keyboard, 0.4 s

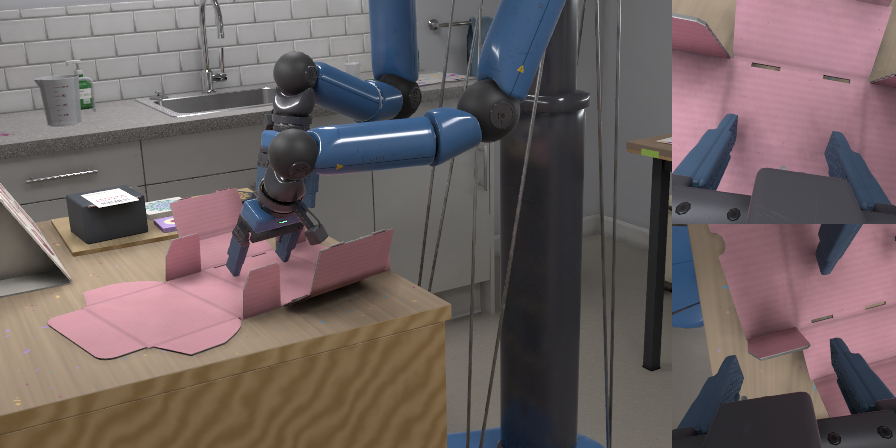R -108 399 1516, -13 99 -11, -77 -17 -62, 86. L -151 458 1381, -33 85 41, 78 0 62, 86. Base. Camera 484, -2 28 96, 100 5 0

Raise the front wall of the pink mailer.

R> f27 i2 l2 L> f9 w1
